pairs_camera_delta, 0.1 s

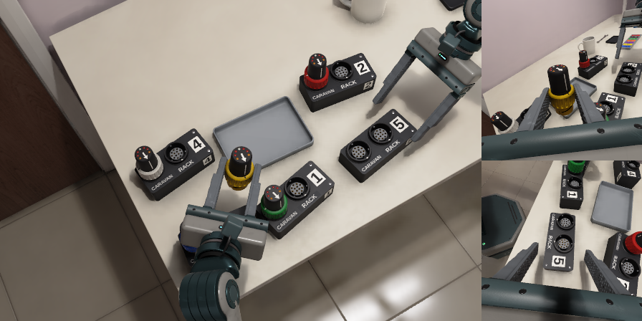R 308 -86 1132, -42 67 61, -60 -71 37, 96. L -2 16 1003, 17 -68 71, 98 20 -3, 49. Camera 1095, -6 -42 -91

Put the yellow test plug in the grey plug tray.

R: position x=-41 y=+1 z=-51 rotation rx=-2.3 ry=-1.2 rz=+6.3 | L: position x=+0 y=+0 z=+0 grip=-10
